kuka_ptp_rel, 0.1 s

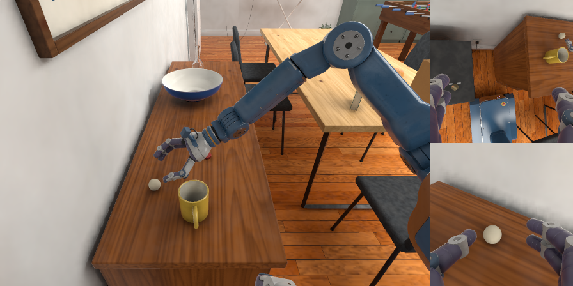R joints 141 25 95 -61 18 101, 743 -309 74, 84 22 -49, 37 -90 24, 64, tips 0 -41 145, 12 40 146, -12 40 146. L joints 170 8 77 12 -76 82, 564 208 327, 29 -32 -90, -11 -95 30, 126, tips 0 75 145, 12 -74 147, -12 -74 147. Torso joints 551. Camera 601 226 558, -1 -80 -60, -100 0 0

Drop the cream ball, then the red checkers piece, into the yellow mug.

R: PTP_REL {A1 -0.33, A2 -0.16, A3 0.07, A4 -0.69, A5 0.57, A6 2.14}
R: GRIP(63.8)
